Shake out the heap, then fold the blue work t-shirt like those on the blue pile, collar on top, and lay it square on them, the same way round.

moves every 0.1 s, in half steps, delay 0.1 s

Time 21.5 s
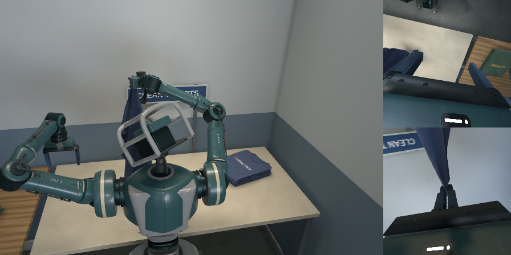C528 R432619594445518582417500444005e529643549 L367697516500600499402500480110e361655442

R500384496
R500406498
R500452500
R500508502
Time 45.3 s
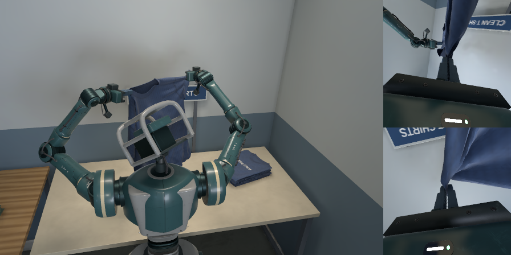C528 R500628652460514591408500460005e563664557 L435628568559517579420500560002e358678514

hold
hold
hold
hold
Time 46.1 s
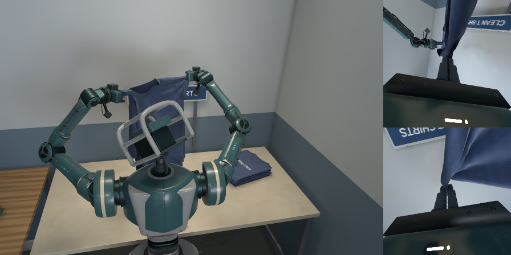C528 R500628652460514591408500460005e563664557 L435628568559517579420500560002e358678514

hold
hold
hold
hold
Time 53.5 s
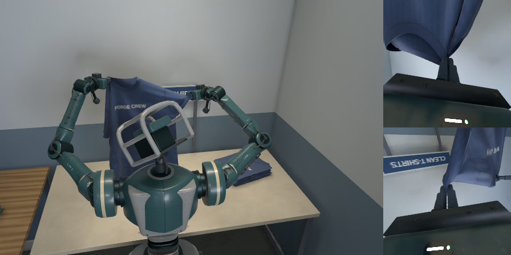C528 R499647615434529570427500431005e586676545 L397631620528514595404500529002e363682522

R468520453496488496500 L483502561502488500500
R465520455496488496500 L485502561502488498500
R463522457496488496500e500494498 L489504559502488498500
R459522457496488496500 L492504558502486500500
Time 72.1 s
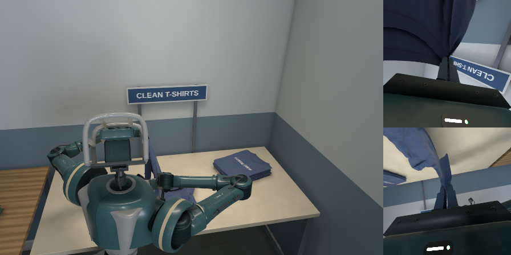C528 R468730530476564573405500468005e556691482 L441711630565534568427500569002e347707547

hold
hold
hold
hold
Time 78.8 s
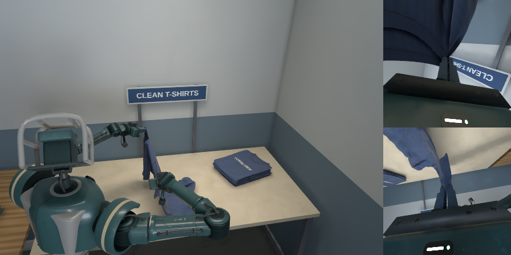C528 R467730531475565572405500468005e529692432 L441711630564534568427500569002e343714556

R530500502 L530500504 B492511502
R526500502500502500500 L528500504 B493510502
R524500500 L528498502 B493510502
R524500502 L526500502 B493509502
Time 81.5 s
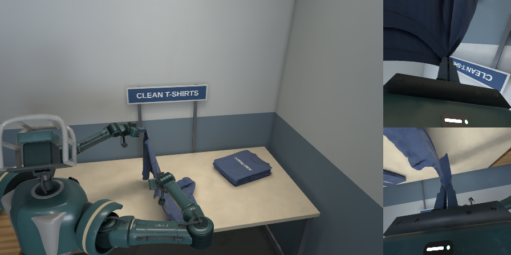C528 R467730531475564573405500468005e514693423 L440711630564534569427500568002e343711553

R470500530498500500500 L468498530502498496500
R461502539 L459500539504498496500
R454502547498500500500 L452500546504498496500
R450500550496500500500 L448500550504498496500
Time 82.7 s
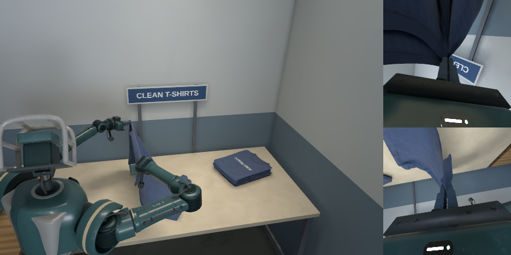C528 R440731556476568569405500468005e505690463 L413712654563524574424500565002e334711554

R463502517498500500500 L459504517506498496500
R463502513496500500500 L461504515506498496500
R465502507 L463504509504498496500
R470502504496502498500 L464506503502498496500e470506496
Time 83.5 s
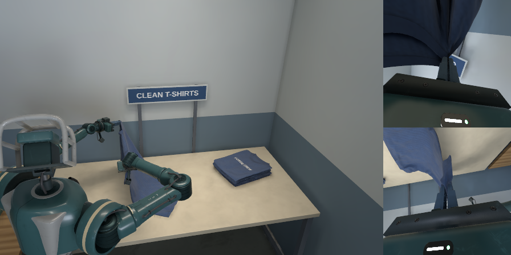C528 R425733560478571566405500468005e496690476 L396716658562519576423500564002e324714552

R477540490496500498500 L473552492494502506500
R477544490496500498500 L471558492494502504500
R477550490494500498500 L473560490494502504500
R479552490494500500500 L473560490496502506500
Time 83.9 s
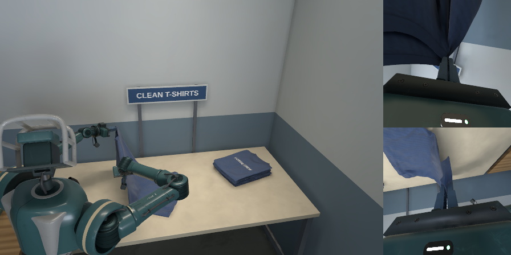C528 R420741559479574564405500468005e493693480 L390726656563525574424500565002e319718550

R479548488494500500500 L475556488494502506500
R483544487494500498500 L475552488494502506500
R483542487492500497500 L475550486493502508500
R483540485492500497500 L475550484493504508500
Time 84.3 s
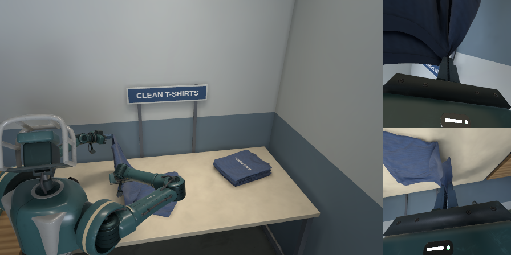C528 R416752556480577560405500468005e490698483 L384739654563531571425500566002e315723548

R481540481492500497500 L477548482491504507500
R484540479490500497500 L477548480491504507500e479504490
R486540477490500497500 L478548476491502507500
R486542475490500495500 L478548474493502508500
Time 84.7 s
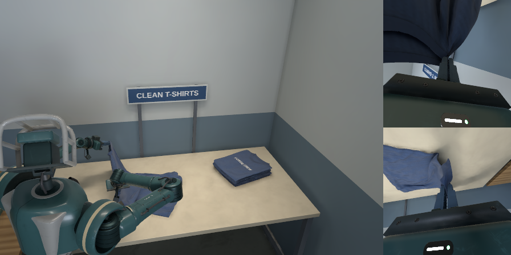C528 R412761553481581555405500468005e487702486 L379750650563539568427500568002e311725546

R486540473490500495500 L480546472493504508500
R486540471490502497500 L480546472491504507500
R488540469490502497500 L480546470491504507500
R491540467492500497500 L481546466491504507500
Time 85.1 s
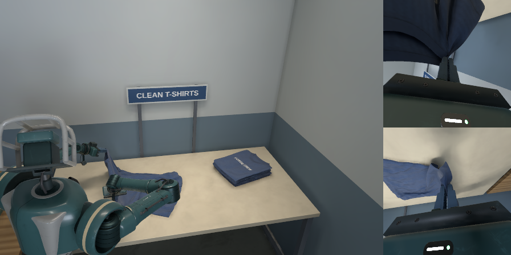C528 R409770547483585550405500468005e484706488 L374760644562546564428500569002e305727543

R489540465492500497500 L481546464491502507500
R489540465490500497500 L483546465493502508500
R493536467490500497500 L486540469494504506500
R496532472492500497500 L488536471494504506500
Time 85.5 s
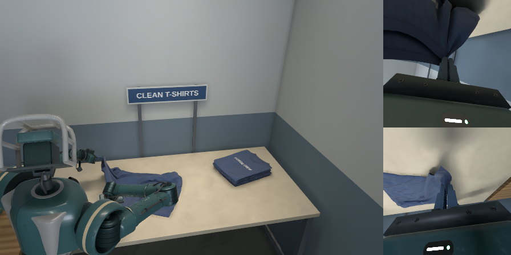C528 R406778540485588544405500468005e482710488 L370770637560553560429500571002e300728539

R496524478494500498500 L490526477496502504500
R497516484 L493518485498500502500
R499508492498500500500 L497508492498500502500
hold
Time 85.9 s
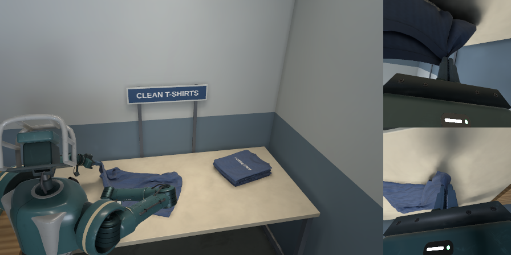C528 R405784535486590541405500468005e481713488 L368776631559557557431500572002e297729537

hold
L500500502
hold
hold
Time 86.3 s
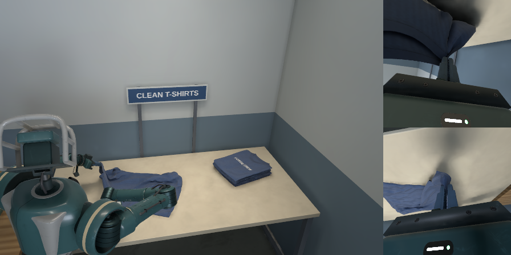C528 R405784534486590540405500468005e481713488 L367776631559557557431500572002e297729537

R500500498
L500500500
R496504494498500498500 L496506496
R493508489496500498500 L491512489498502502500
R487514485494500500500 L485518485498502504500
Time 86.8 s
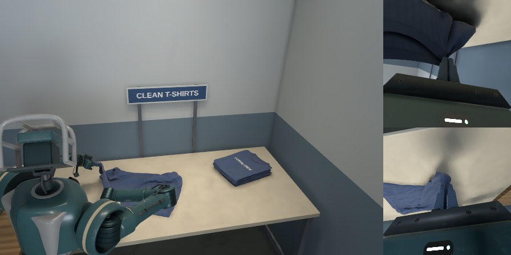C528 R405785534487591540405500468005e481713488 L367777630559558557431500572002e297729537

R483518481494500498500 L481522481498502504500
R480522474494500498500 L478530474496502504500e481494490
R476526472492502497500 L474532474496502506500
R476528474490502497500 L474534474496504506500
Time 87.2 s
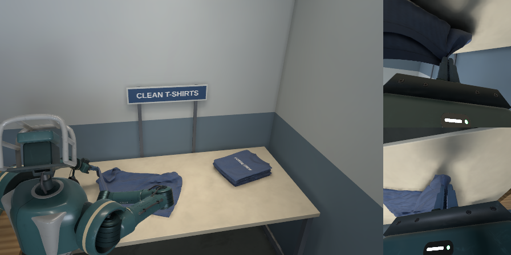C528 R401789529488593536405500468005e477715490 L362783626558561554432500573002e293728535

R476528474490500497500 L474536472494504506500
R474528474492500497500 L474534474494502506500
R474526474492500497500 L474536474496502506500
R474528476492500497500 L472536474496502506500
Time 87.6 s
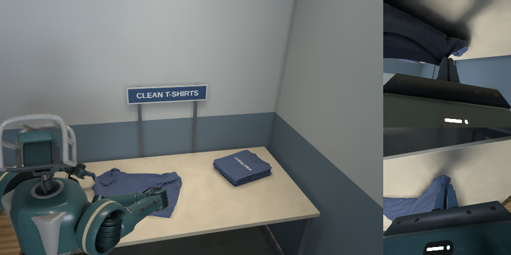C528 R395795524490595530405500468005e472719492 L357790620556566550433500575002e289728532

R474528478492500497500 L472536474496504506500
R472528476490500497500 L474536474494504506500
R474528478490500495500 L474536476496502506500
R474530478490500495500 L472536478496502506500
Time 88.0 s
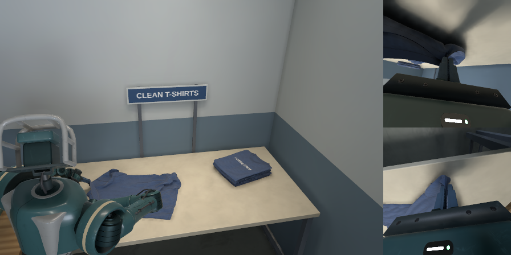C528 R389801519492597524405500468005e465724493 L351798614555570546435500576002e287729529

R474530478488502497500 L472538476496502506500
R471530480488502497500 L472538478496502506500
R471530482488500497500 L472538478496502506500
R475528484490500497500 L475534480494502506500
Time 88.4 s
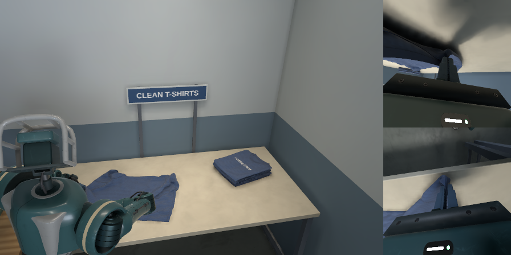C528 R383808514495599516405500468005e457728494 L344806609552573543436500577002e285731527

R479524484492500497500 L479528482496502506500
R483518489494500498500 L485522487498502504500
R488514493 L489516491498502502500
R494508496498500500500 L494508496
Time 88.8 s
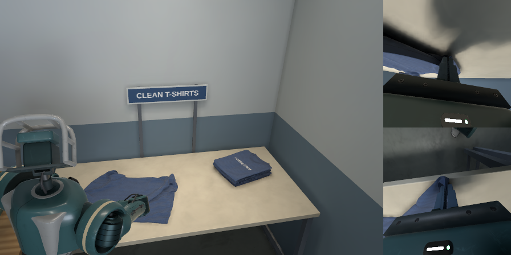C528 R379812512497599510405501468005e451732494 L340812606551576541437500578002e284732525

hold
hold
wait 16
R498502500500500500510
R498500500500500500522
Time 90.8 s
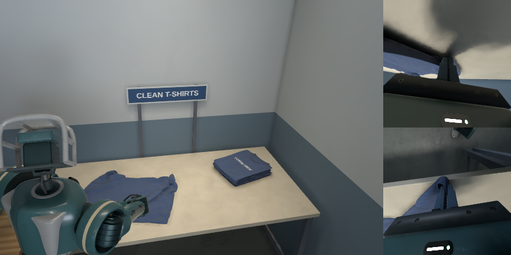C528 R379813511497599510405500468005e450732494 L340813605551576540438500578002e284732525

R500498500 L500502500
R500496500500500500523
hold
R500498500
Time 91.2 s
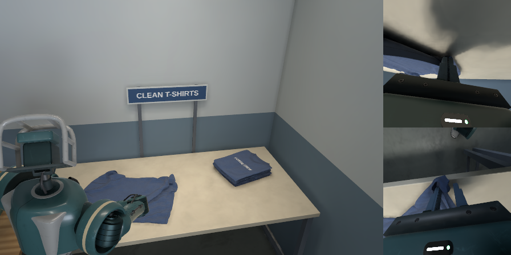C528 R378813511497599510405501468035e450732494 L340813605551576540438500578002e284732525

hold
hold
hold
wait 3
R500484500498502500503
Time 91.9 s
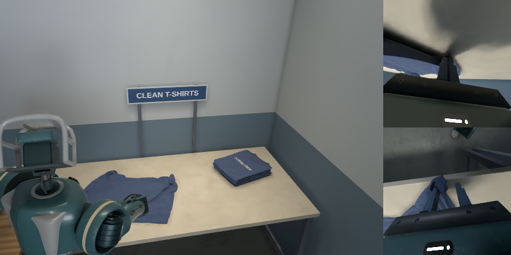C528 R378812511497599510405501468040e450732494 L340813605551576540438500578002e284732525

R500464500498502500509
R500446502500504502500
R502438502500508502500
R506448504500516502500
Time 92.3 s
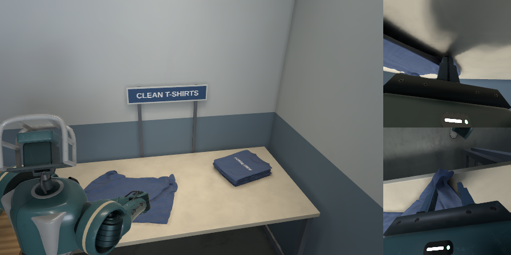C528 R379804511497599510404500471049e452729496 L340813605551576540438500578002e284732525

R512464505500524502500
R525474510502532502500
R539478515502536502500
R551482520500536502500
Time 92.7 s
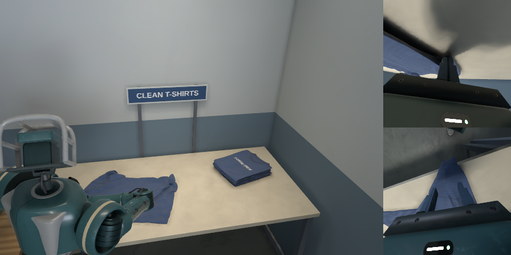C528 R383796513497599511401498490049e456725496 L340813605551576540438500578002e284732525

R560484525500536502500
R568486527502536504500e558498478
R572488530502536504500e560498475
R576492530500534502500e556496472
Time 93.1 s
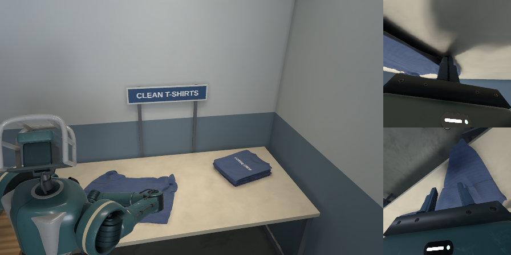C528 R396792518498599512402496518049e467724493 L340813605551576540438500578002e284732525

R576492532502534502500
R576496530502536502500
R572496530502536502500
R568498529500536502500
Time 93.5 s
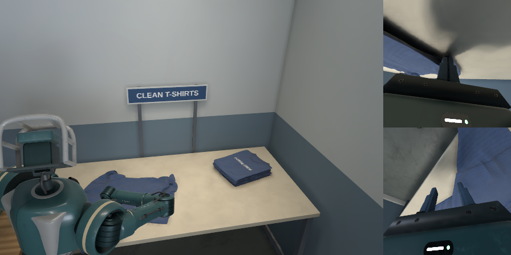C528 R413791525499599514410494543049e479722486 L340813605551576540438500578002e284732525

R564500529498536502500
R566502527498536502500
R568502529498536500500
R568502531496536500500
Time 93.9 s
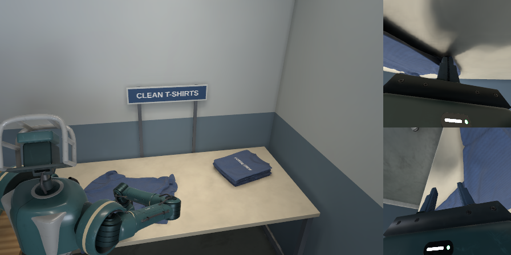C528 R427791531501599512425493566049e486722481 L340813605551576540438500578002e284732525

R570502533496536500500
R572504534498536500500
R572506532498536500500
R568506533498536500500
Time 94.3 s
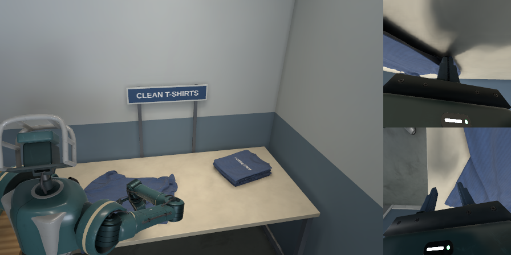C528 R443792538504599509446495584049e489721478 L340813605551576540438500578002e284732525

R566506533496536500500
R564508531496536500500
R562510531498536500500
R556512528498536500500
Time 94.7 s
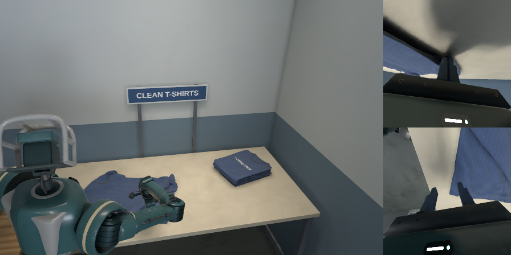C528 R457793545506600505471497596049e489721478 L340813605551576540438500578002e284732525

R552512528498536500500
R544512525498536502500
R540516521498534500500
R531528518498522500500
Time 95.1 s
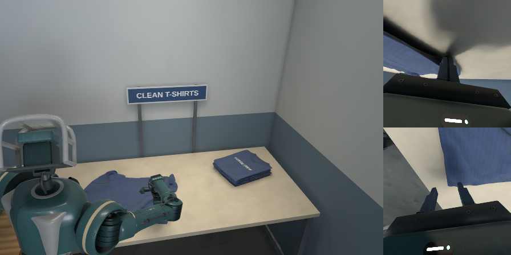C528 R468796551506600501498499600049e487722480 L340813605551576540438500578002e284732525

R521540516500510500500
R513542511
R510536505
R504520502
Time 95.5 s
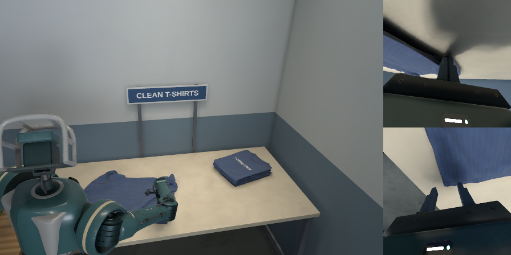C528 R472804553506600500506500600049e482725483 L340813605551576540438500578002e284732525

hold
hold
R500500500
R500502500500502500500
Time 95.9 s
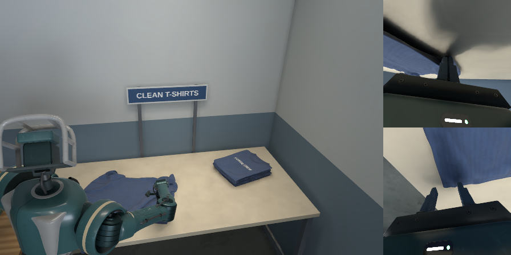C528 R473806553506600500506500600049e481726483 L340813605551576540438500578002e284732525

R500506500
R498512498500500502500
R498520496500500504500
R498526494500500506500
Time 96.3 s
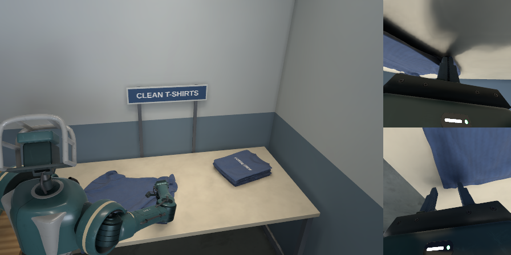C528 R472807553505600500506500600049e480727483 L340813605551576540438500578002e284732525

R498528494500500506500
R498528494502500506500
R498522496
R500514496500500502500
